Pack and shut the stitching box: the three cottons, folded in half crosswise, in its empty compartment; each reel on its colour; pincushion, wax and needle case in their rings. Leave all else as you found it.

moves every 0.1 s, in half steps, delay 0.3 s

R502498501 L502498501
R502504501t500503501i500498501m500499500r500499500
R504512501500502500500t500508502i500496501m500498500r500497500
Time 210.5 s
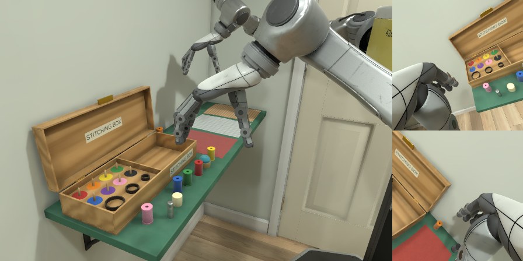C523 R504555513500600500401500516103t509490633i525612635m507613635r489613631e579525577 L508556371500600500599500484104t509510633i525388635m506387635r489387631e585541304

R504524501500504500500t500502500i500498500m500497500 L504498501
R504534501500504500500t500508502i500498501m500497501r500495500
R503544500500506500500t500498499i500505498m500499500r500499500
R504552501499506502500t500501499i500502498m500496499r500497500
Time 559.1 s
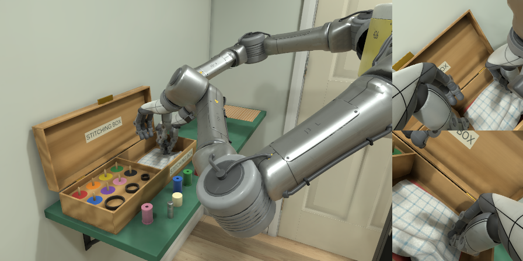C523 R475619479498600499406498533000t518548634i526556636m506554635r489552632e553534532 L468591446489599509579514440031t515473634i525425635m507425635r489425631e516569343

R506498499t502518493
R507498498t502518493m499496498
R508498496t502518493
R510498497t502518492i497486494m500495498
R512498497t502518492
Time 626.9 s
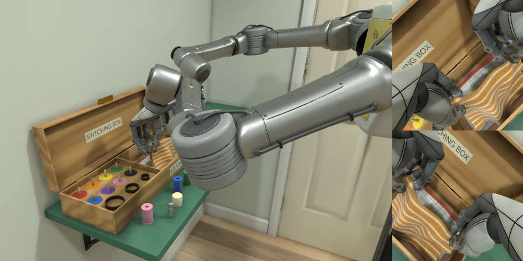C523 R480602478518598495405519523000t518546633i526559636m506559635r489553632e555529536 L466602447517598490579480442000t518452632i526437635m506438634r489442631e505553352

R487518507t501517493 L484518508t500488495
R485518506t501517493 L485518506t500488495
R486518509500502503500t501517493 L485518506t500488495
R486516509t501517493 L487518507500500503500t500488495
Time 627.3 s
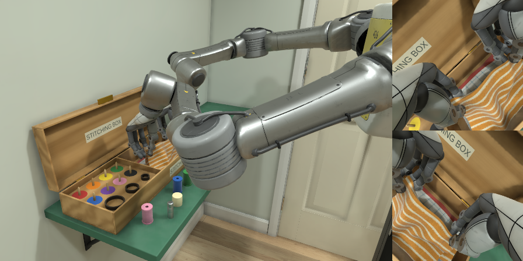C523 R477606479518598494405519524000t518546633i526559636m506559635r489553632e555531535 L462606448517598490579480442000t518452632i526437635m506438634r489442631e506554355

R487516507500500503500t501517493 L487518507502500504500t500488495
R485518506t501517493 L485518506t500488495e500504513
R488516506500500503500t501517493 L486514505503500502500t500488495e499502514
R491512506499500504500t501517493 L488510506t500488495e500502513
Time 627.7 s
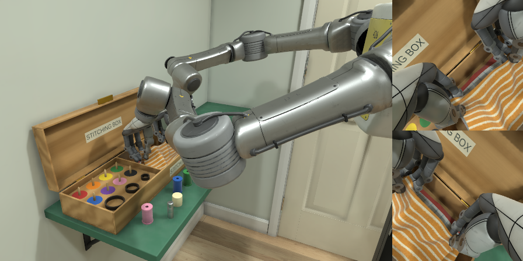C523 R473611481517598494405518524000t518546633i526559636m506559635r489553632e554534533 L459611450516598490579481442000t518452632i526437635m506438634r489442631e506556358

R494506505t501517493 L494508505t500488495
R496504502500500503500t501517493 L498504503500500503500t500488495
R499500502t501517493 Lt500488495
R500500500502500501500t501517493 Lt501488495
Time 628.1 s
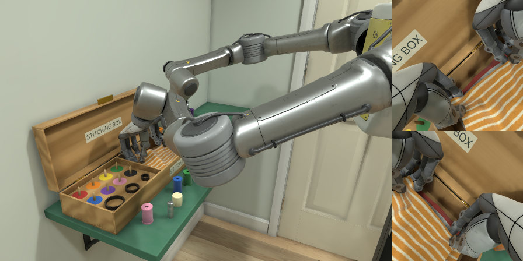C523 R470614483516599494404516524000t518546633i526559636m506559635r489553632e554536532 L456613451515598492579483442000t518452632i526437635m506439634r489442631e506556359

Rt501517493 Lt501488495
Rt501517493 Lt501488495i497511496
R503498500t501511496i498490497m500496499 Lt501488495
Rt500506498i498493498m500498499 Lt501488495
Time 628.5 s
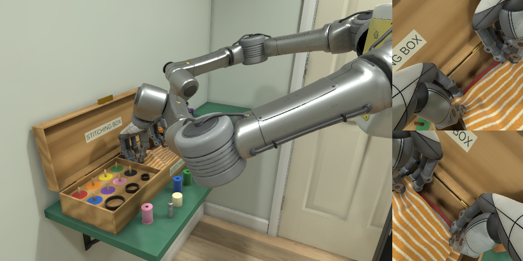C523 R470614483515599495404515524000t518546633i526559636m506559635r489553632e553536531 L455614451514599492580484442000t518452632i525437635m506440634r489442631e506556359

Rt500506498m500497499 Lt501488495
Rt501508497 Lt501488495
Rt501508497i499493497 Lt501488495
Rt501509497i499492497 Lt501488495
Rt501509497 Lt501488495
Rt501510497m500496498 Lt501488495
Rt501510496i498492497 Lt501488495
Rt501510496 Lt501488495
Rt501510496 Lt501488495
Rt501511496i498491497 Lt501488495
Rt501511496 Lt501488495
Rt501512496 Lt501488495
Rt501512495 Lt501488495
Rt501513495 Lt501488495
Rt501513495i498491496m500496498 Lt501488495
Rt501513495 Lt501488495
Rt501514495 Lt501488495
Rt501514495i497490496 Lt501488495
Rt501514495m500495498 Lt501488495
Rt501514495 Lt501488495
Rt501515495i498489496 Lt501488495
Rt501513495i498490496m499496498 Lt500489495
Rt500505498i499495498m500498499r500503500 L502500501500500500500t500490496i499511497
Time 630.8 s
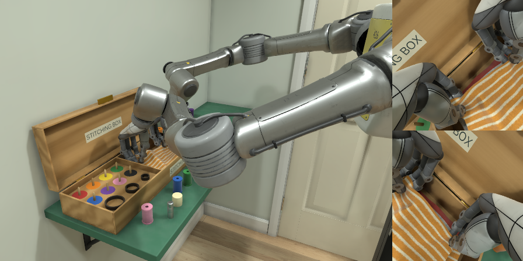C523 R470614483515599495404515524000t518546634i526559636m507558636r489553632e554536531 L455614451514599492580484442000t518452632i525437635m506440634r489442631e506556359

R503498500500500503500t499497500i499500499m500501500r500507500 L503502500502500501500t500491497i499510497
Rt499493501i499503500m500504500r500508500 Lt499498499i499506498m500499500r500498500
Ri499502500m500502500r500506500 Lt498507502i499500500m500496502r500494500
R502500501500500503500t499494500i500505500m500504500r500506500 L500500500500500500500t498510502i500498500r500494500
Rt500498500i500502500m500502500r500503500 Lt498511502i500496500m500495501r500495500
Rt499496500i500504500m500506500r500504500 L501500498502500501500i500496500m500494501r500497500
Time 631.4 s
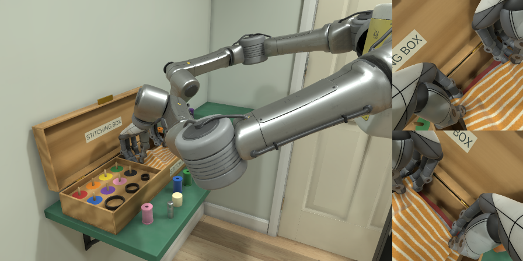C523 R470614483514599495404514524003t517541634i525561636m506561635r489560631e554536532 L455614451513599493580486441000t518453632i525438635m506439634r489441631e507557359

R500500500502500501500t500498500i500502500m500504500r500502500 L503500500t500503500i500498500m500494501
Rt499496500i500504500m500507500r500504500 L502500501t500502500i500497500m500492501r500497500
R501498498500500503500m500507500 L502498501502500501500t500502500m500493501
R502494501 L500494500
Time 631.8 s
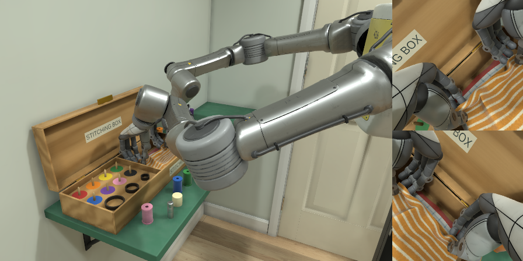C523 R470614483512599495404513524011t516536635i525565635m506564635r489565631e554536532 L455614451512599494580487441013t516465635i525434635m506436635r488434631e507558358

R500488503501500506500 L497488500502500504500
R499482502502500507500 L497482500504500505500
R499478502501500508500m500498501 L499478502505500506500m500499500
R497474500503500510500 L499474502506500509500m500502499
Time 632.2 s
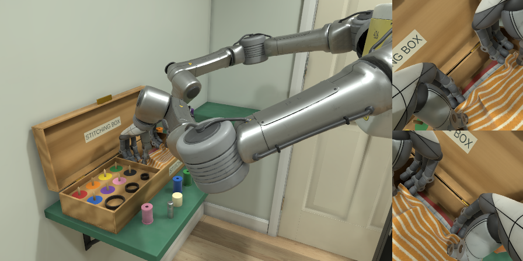C523 R470614483510599496404511524019t516533634i525568636m506570635r489568631e554535533 L455614451510599495580489441019t516467634i525432635m506430636r488432631e507558357

R496472502503500512500m500497500 L495472504507500510500m500503499
R495474504503500512500 L492472504507500510500m500503500
R494474505503500510500 L493474502507500508500m500502500
R495474504503500510500 L496476502507500508500
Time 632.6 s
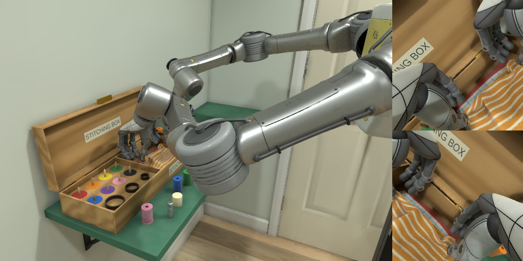C523 R468609483503600498403504524019t516533634i525568636m506569636r489568631e555533535 L454609452504600499581496441020t516467634i525432635m506430635r488432631e507558355

R499474502 L498474499505500506500
R506472499500500503500 L502472497
R510472500 L506472495
R512472501 L509472494
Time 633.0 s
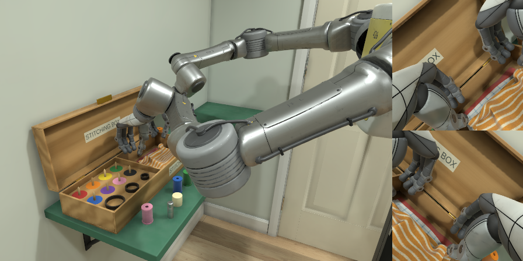C523 R466604484495600500403496524018t516533634i525568636m506568635r489568631e556530536 L452604453498600504581503441018t516467634i525432635m506432635r488432631e507558353

R510472500 L508472493
R511472498 L508472493
R508474499 L506474495
R508478499 L506478495
